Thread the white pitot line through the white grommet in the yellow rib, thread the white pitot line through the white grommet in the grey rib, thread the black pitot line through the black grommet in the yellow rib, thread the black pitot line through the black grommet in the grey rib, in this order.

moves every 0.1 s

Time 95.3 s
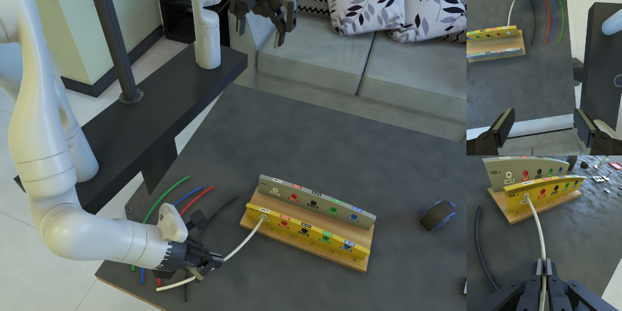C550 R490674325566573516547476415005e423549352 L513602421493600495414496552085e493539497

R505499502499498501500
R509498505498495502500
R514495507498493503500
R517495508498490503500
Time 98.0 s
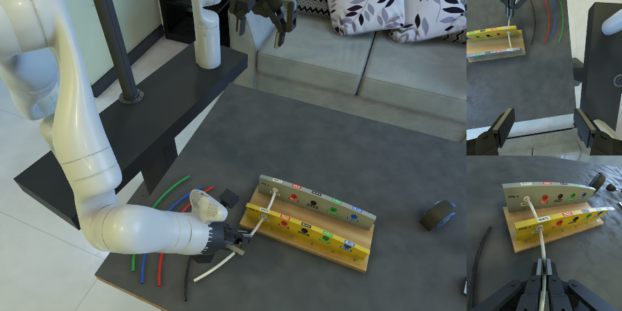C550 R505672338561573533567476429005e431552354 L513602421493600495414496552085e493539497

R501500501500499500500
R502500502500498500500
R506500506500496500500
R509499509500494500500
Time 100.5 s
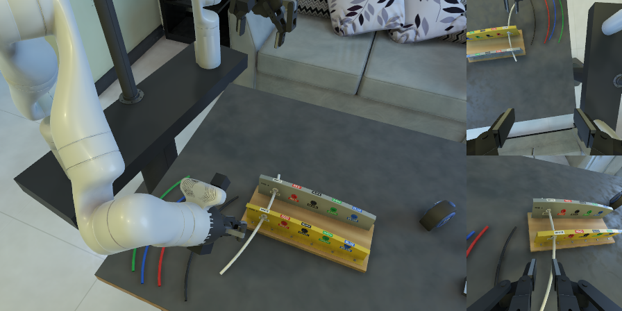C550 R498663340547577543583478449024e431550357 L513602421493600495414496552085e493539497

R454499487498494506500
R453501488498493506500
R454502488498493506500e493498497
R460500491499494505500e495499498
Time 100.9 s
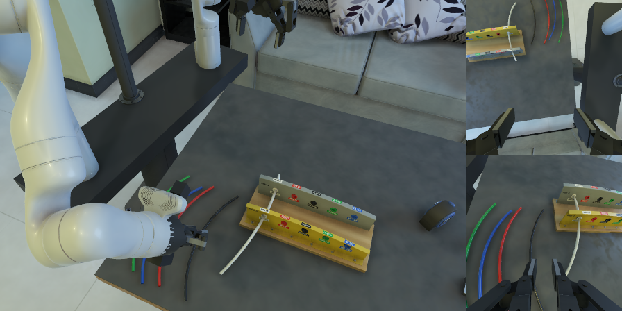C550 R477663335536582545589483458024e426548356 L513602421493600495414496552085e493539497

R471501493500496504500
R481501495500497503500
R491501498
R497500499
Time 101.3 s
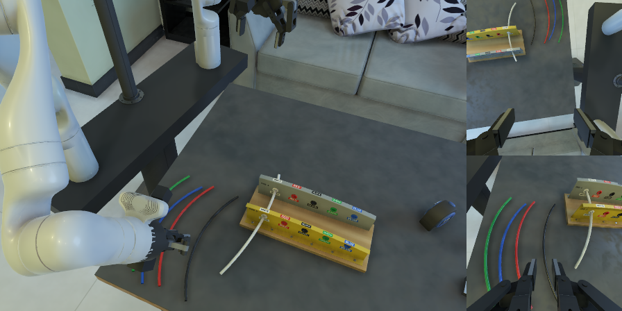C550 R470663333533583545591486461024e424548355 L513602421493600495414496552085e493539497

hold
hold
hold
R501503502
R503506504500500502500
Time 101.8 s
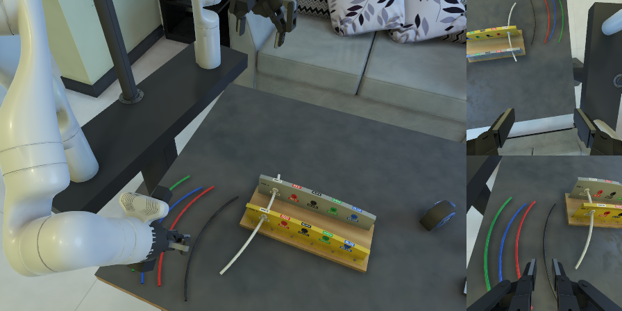C550 R470664334532583546591486461024e424548355 L513602421493600495414496552085e493539497

R506513508500499504500
R509519511500499505500
R511525514500499507500
R512526516500498507500
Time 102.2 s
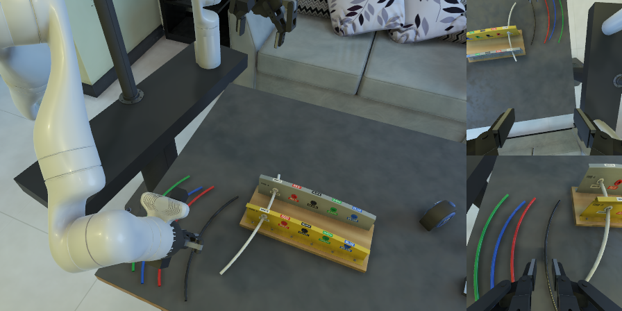C550 R475673339523585546593495463024e431551355 L513602421493600495414496552085e493539497

R511524514500499506500
R507520510500500504500
R505514507500499502500
R502510504
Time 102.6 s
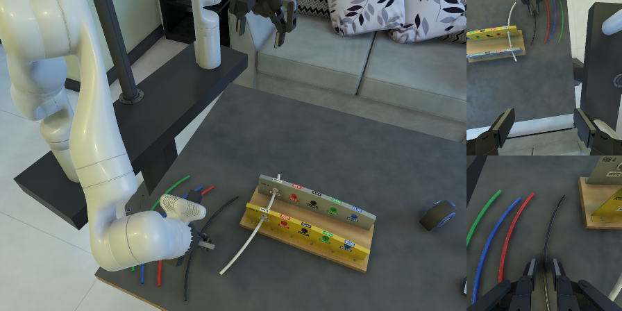C550 R477681343518586547593500464024e438556355 L513602421493600495414496552085e493539497

R501504501
hold
hold
hold
R501500498
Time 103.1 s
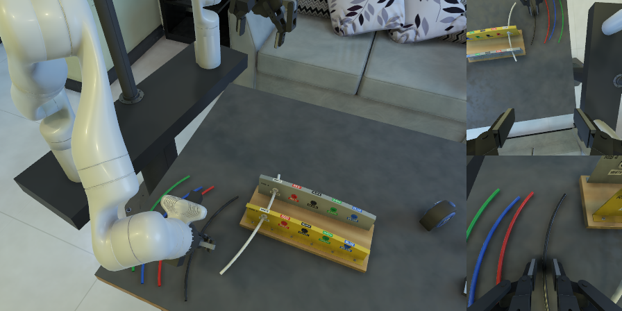C550 R478682343518586547593500464024e438556355 L513602421493600495414496552085e493539497

R503500497500500500476e504502502
hold
hold
hold
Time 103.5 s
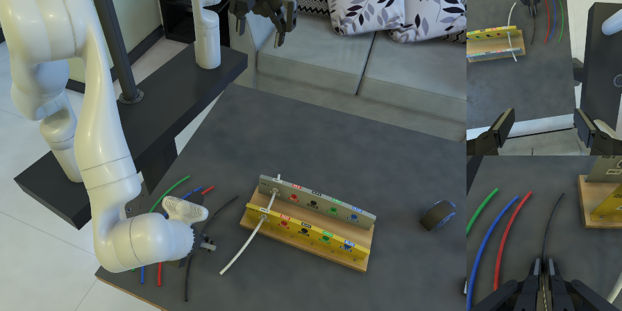C550 R478682343518586547593500464006e439557355 L513602421493600495414496552085e493539497

hold
hold
hold
R500497499
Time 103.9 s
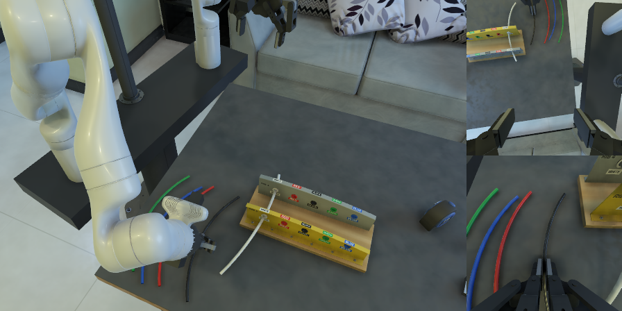C550 R478682343518586547593500464005e439557355 L513602421493600495414496552085e493539497

R499493497
R497484492
R495475488500501500500
R495470484500503499500
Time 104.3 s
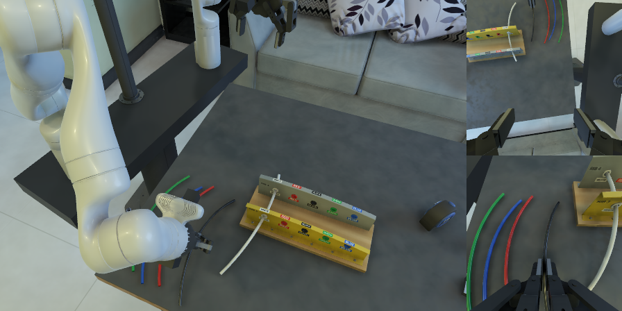C550 R477673339519587546593499463005e436554356 L513602421493600495414496552085e493539497

R495471482500505498500
R494475478500509496500
R496479475499513494500
R501485477499515493500e484491500
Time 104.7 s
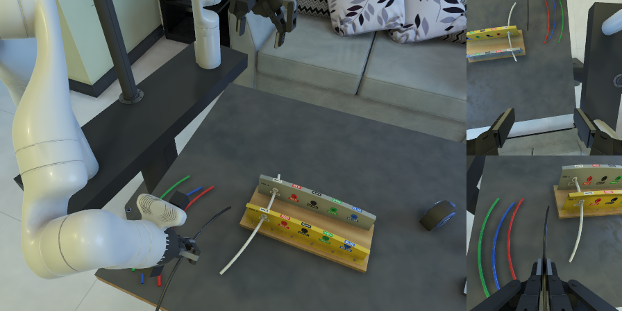C550 R475663328532585541585493448005e428549356 L513602421493600495414496552085e493539497

R508489482499516492500e488493502
R516494487499516492500
R522498492499516493500
R526501496499516493500
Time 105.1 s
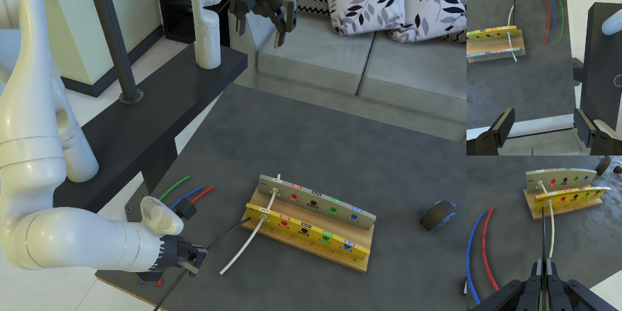C550 R483661323550581531569484429005e424547357 L513602421493600495414496552085e493539497

R526501496499516492500
R526502496499515492500
R526504495500513493500
R526508495500509495500
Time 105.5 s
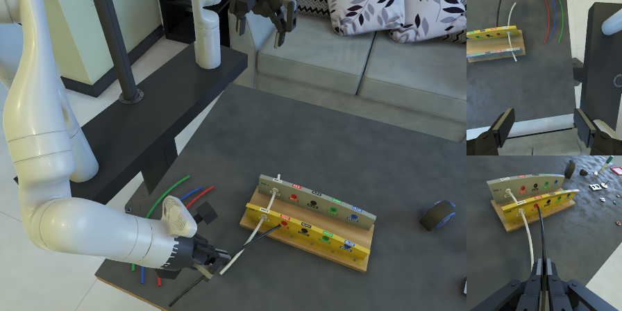C550 R494662321563575519551477417005e424546358 L513602421493600495414496552085e493539497

R525513494500505497500
R524513493500502498500
R521511490
R517510488500501500500e514513493
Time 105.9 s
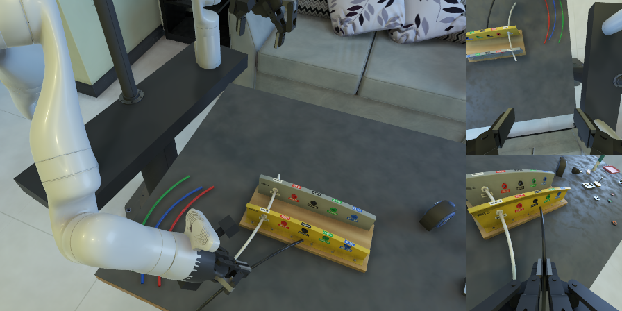C550 R504667317566574517548477415005e429551354 L513602421493600495414496552085e493539497

R515509488e514512494
R515508488499500500500
R514509489
R512510492499499501500
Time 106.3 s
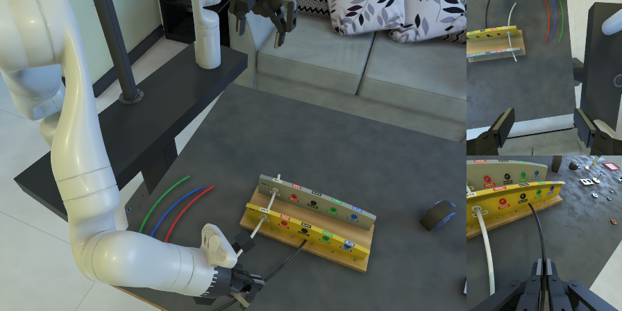C550 R511671312565574516548477415005e434557351 L513602421493600495414496552085e493539497

R510509494499499501500
R508507496
R505505497
hold
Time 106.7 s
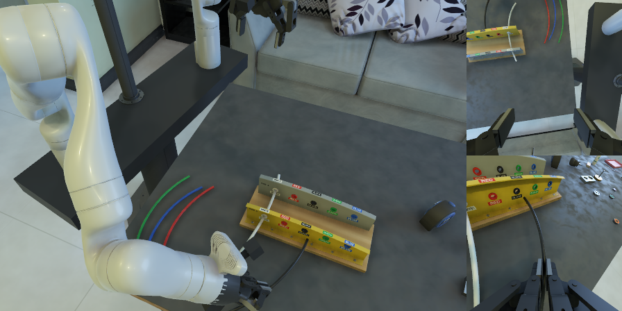C550 R514674310564575516549476416005e437560349 L513602421493600495414496552085e493539497

R501501500500499500500
hold
hold
hold
R498499500
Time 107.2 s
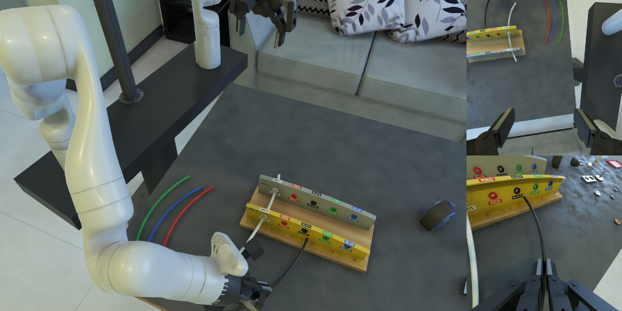C550 R514674310564575517550476417005e438561349 L513602421493600495414496552085e493539497

R496499501500501499500
R495499502501501498500
R494500504501501498500
hold
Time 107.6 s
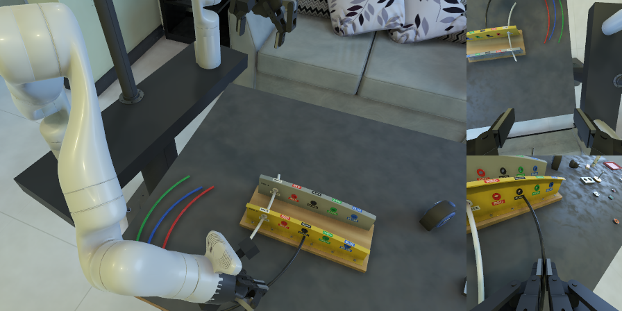C550 R512674311566573517548476416005e435559348 L513602421493600495414496552085e493539497

R499500501501500499500
hold
hold
hold
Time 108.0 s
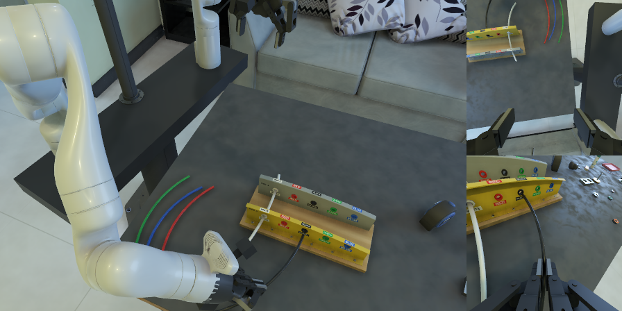C550 R511674311566573517548476415005e435560347 L513602421493600495414496552085e493539497

R500500502500500501500
R501500503501500501500
R502499505
R502500505
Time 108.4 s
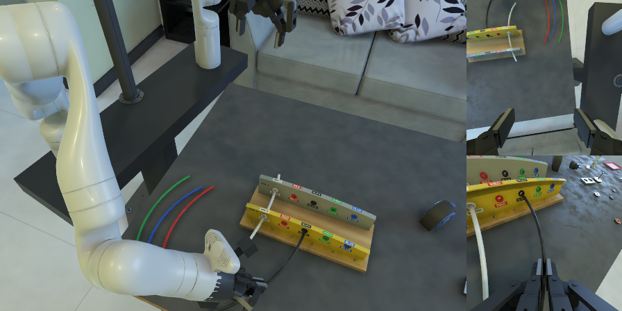C550 R512674312566573518548478415005e435559348 L513602421493600495414496552085e493539497

R503500506
R503500505
R501500503
R500500501
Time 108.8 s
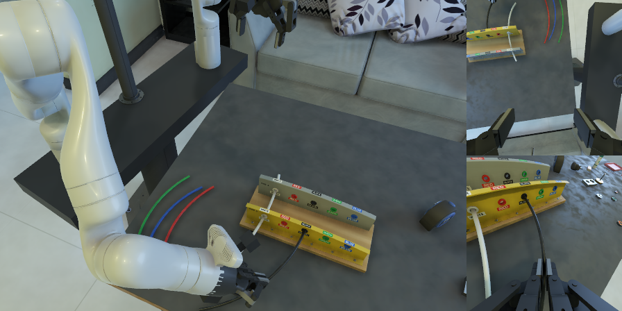C550 R513674315566573518548477415005e436559349 L513602421493600495414496552085e493539497

R500500501
hold
hold
hold
R502500500500499500500
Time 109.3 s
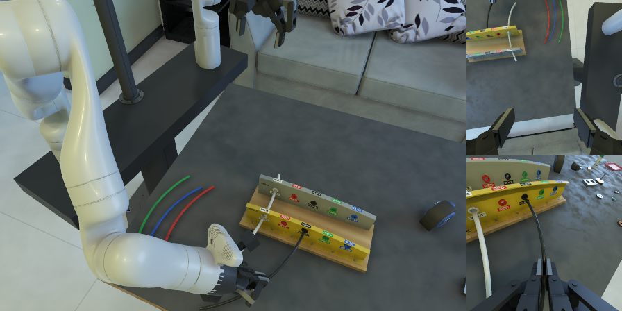C550 R513674315566573518548477415005e436559349 L513602421493600495414496552085e493539497

R504500502499498500500
R508500507499497500500
R512499512499496499500
R514498515500495499500
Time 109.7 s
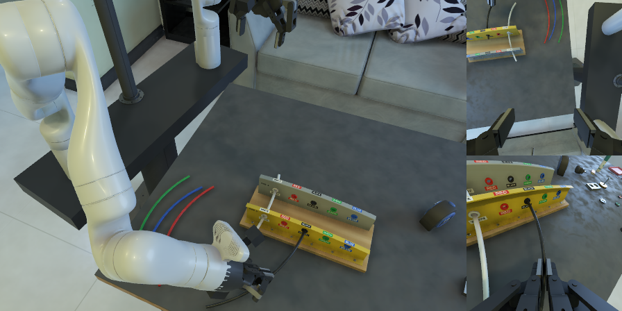C550 R516674318565573520552476418005e437559350 L513602421493600495414496552085e493539497

R514499517500495500500
R514499515500494500500
R514499512500492500500
R510498506500493500500
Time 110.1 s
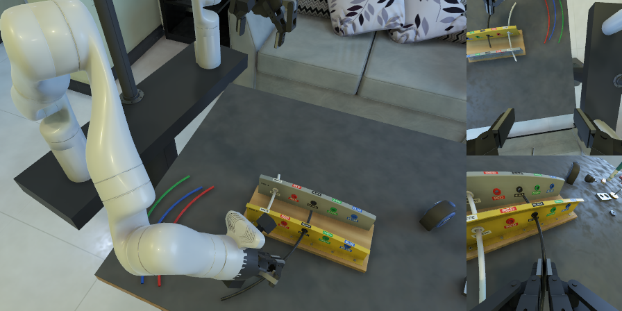C550 R522673324563573526559476423005e440561351 L513602421493600495414496552085e493539497

R507499505501495500500
hold
R501500501
hold
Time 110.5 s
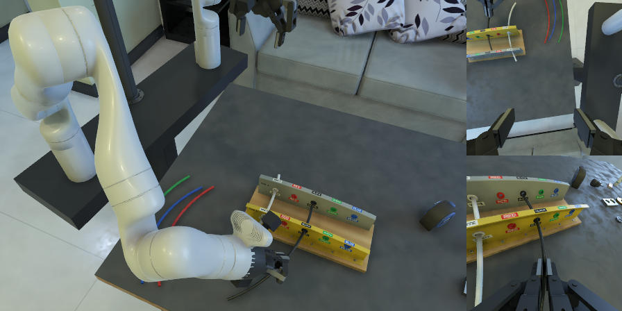C550 R524673326562573530563477426005e442562350 L513602421493600495414496552085e493539497

hold
hold
R501500501e503500503
R501500503
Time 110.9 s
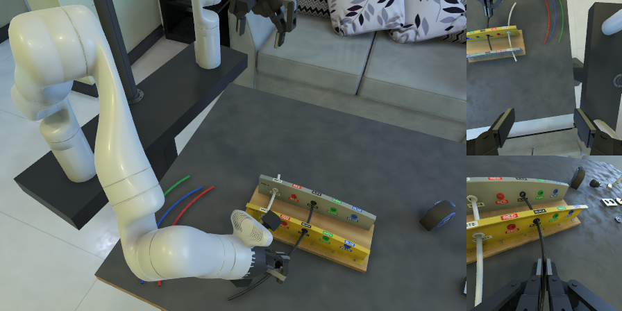C550 R524672325562573529563476426005e442562351 L513602421493600495414496552085e493539497

R502501505
R503500505
R503499506
R503499505
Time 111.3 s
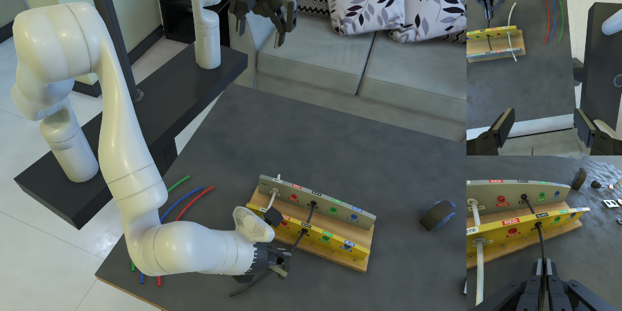C550 R525672328562573530563477426005e443562352 L513602421493600495414496552085e493539497

R502500503
R501500502
hold
hold
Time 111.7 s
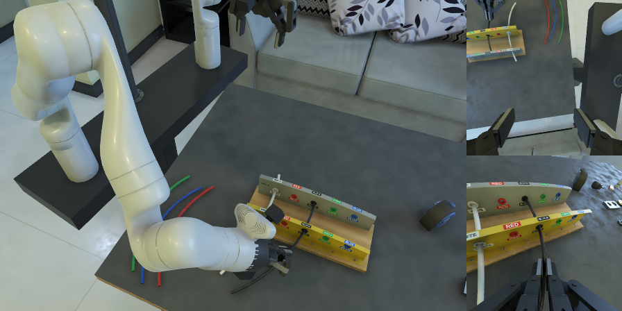C550 R526672329562573530563477426005e443561353 L513602421493600495414496552085e493539497

hold
R502500501500499500500
R503500502500497500500
R507500505500495500500
R510499508499493500500
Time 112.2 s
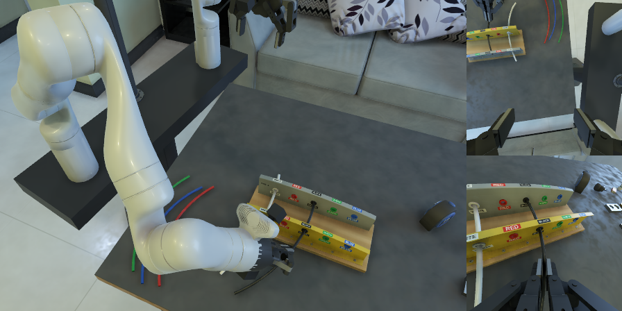C550 R527672330561573532566476428005e444563352 L513602421493600495414496552085e493539497

R512498512499491501500
R512497513499491501500
R511498514500492501500
R510499513500492500500
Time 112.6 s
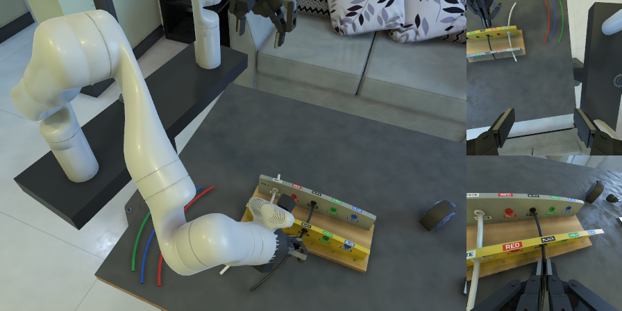C550 R533671335555574539575477438005e448566353 L513602421493600495414496552085e493539497

R508499510499494500500
R505499505499497500500
R502499501500499500500
hold
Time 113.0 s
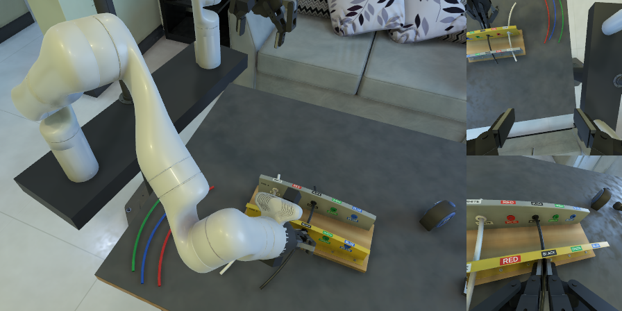C550 R535671338553574542579476443005e450567354 L513602421493600495414496552085e493539497

hold
R500500500
R500500500500500500519
hold
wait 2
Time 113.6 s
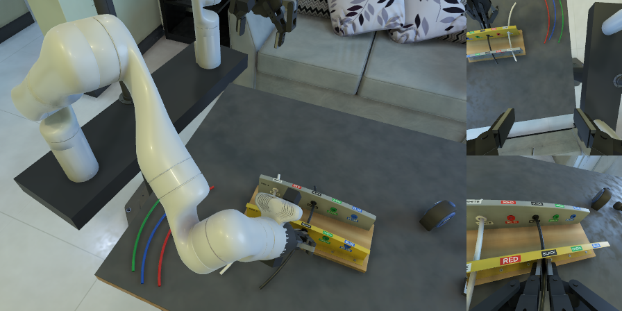C550 R535671338553574542579476443010e450567354 L513602421493600495414496552085e493539497

hold
hold
hold
R499499499
R497496498
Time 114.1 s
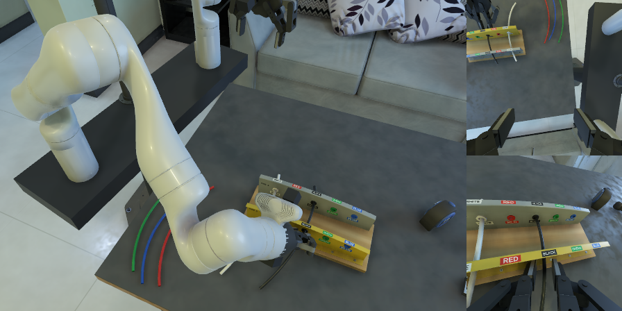C550 R535671338553574542579476443024e450567354 L513602421493600495414496552085e493539497

R493490495
R490485492500500500536
R488480490
R488474491e491489504
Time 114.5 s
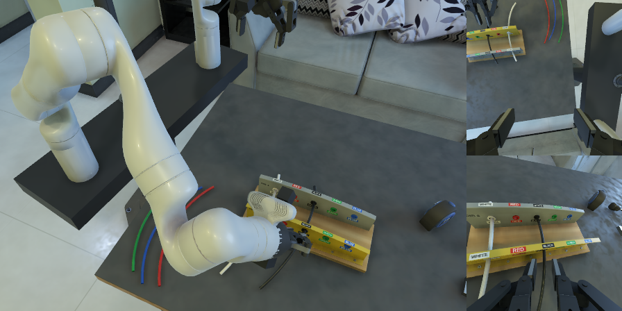C550 R531665335553574542578476443024e446564353 L513602421493600495414496552085e493539497

R489469492
R492467493
R493469494
R495474496
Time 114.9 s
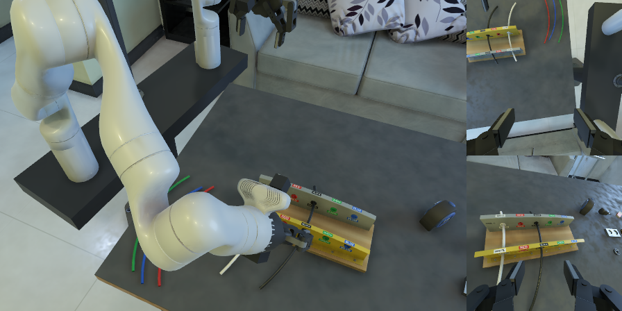C550 R527650332553574541578476443060e442558356 L513602421493600495414496552085e493539497

R497483498
R499492499
R500498499
R500499500
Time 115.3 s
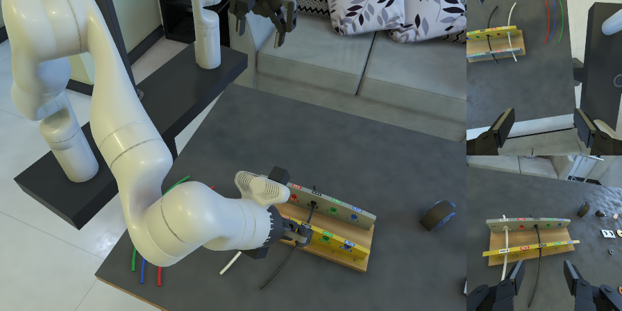C550 R526645331553574542579476443060e440556356 L513602421493600495414496552085e493539497

hold
hold
hold
hold
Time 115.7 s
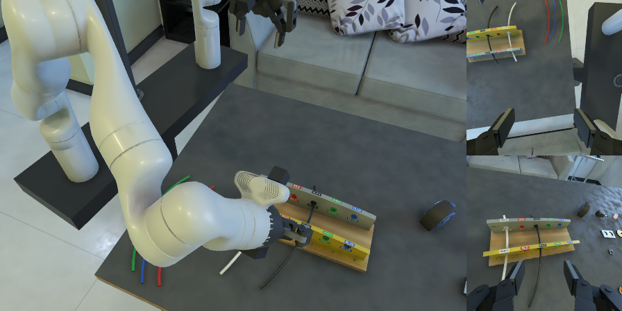C550 R526645331553574542579476443060e440556356 L513602421493600495414496552085e493539497

hold
hold
hold
hold
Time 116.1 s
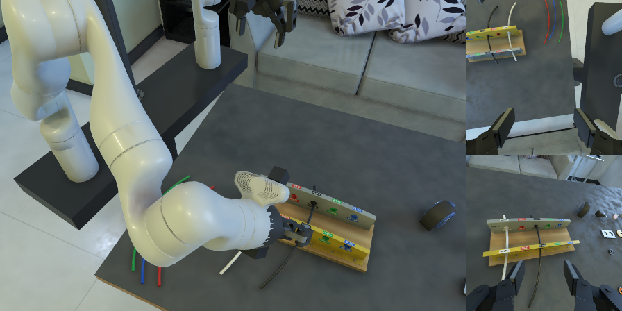C550 R526645331553574542579476443060e440556356 L513602421493600495414496552085e493539497

done
